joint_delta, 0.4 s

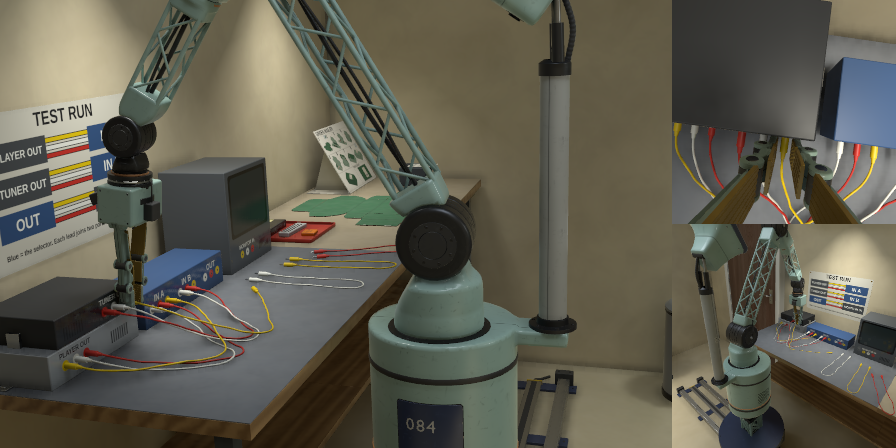R joints 85 25 122 -2 27 8, 80 -644 913, -1 -11 -99, -100 2 0, 21. Torso joints 16. Base. Camera 1545 311 1434, -92 -31 -23, -31 95 -5

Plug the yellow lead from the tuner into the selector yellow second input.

R506490501502511492501 B500500500
